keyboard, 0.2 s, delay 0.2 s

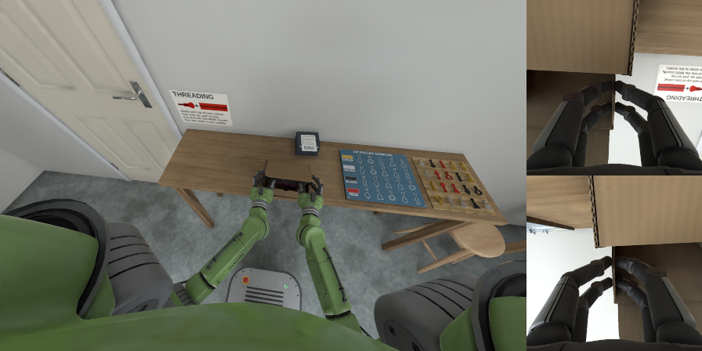R 199 639 396, 17 16 97, -98 -3 18, 1, tips 18 -9 147, 18 8 147, -18 9 146, -18 -9 147. L 8 642 425, 13 16 98, -99 3 13, 0, tips 18 6 147, 18 -7 146, -18 -8 146, -18 6 146. Base. Camera 747, 0 84 55, 100 0 0

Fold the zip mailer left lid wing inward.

R> z13 thumb 0 -4 0 index 0 2 0 middle 0 2 0 ring 0 -4 0
